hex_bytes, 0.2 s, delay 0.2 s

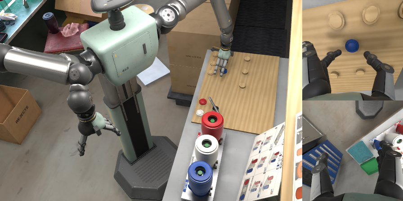R -311 932 609, -1 100 0, 78 0 62, 126, tips 0 -75 145, 23 74 147, 0 74 147, -23 74 147. L 303 1451 1467, 0 100 0, 52 0 86, 57, tips 0 39 145, 23 -98 133, 0 -37 146, -23 -103 129. Base. Camera 2300, -10 76 64, 99 12 0

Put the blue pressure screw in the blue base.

8008008008008008000008008008008008008008008008008008008008017FC8018008008008B0800800800800800800800800800800800800800800800
